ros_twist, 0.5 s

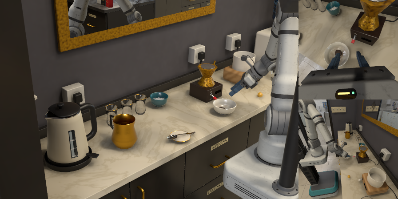R 430 -192 91, 56 38 -74, 51 -86 -5, 52. Camera -610 1261 912, 67 -60 -45, -66 -75 0

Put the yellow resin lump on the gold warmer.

twist: {linear: {x: -0.051, y: -0.230, z: -0.037}, angular: {x: -0.02, y: -0.08, z: -0.48}}
gripper: {position: 0.052}
